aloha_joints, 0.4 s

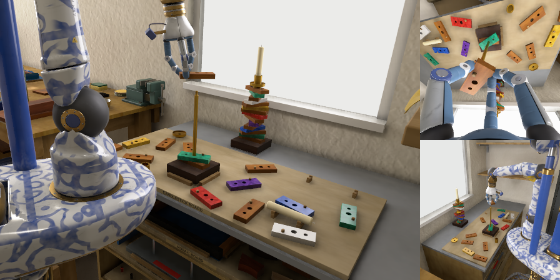R joints 28 -12 52 110 2 71 -50, 370 155 340, 16 -7 -98, 29 96 -2, 25, tips 0 -39 148, 7 9 147, -7 9 147. Torso joints 576. Base. Camera -49 -721 499, 48 80 -36, 87 -49 5
[0.487, -0.209, 0.907, 1.915, 0.042, 1.235, -0.873, 0.18, 0.000, -0.039, 0.148, 0.007, 0.009, 0.147, -0.007, 0.009, 0.147, 0.576, 0.000, 0.000, 0.000]

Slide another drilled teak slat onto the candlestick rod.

[0.481, -0.166, 0.942, 2.037, 0.006, 1.089, -0.818, 0.08, 0.000, -0.014, 0.140, 0.002, -0.007, 0.141, -0.002, -0.008, 0.141, 0.576, 0.000, 0.000, 0.000]
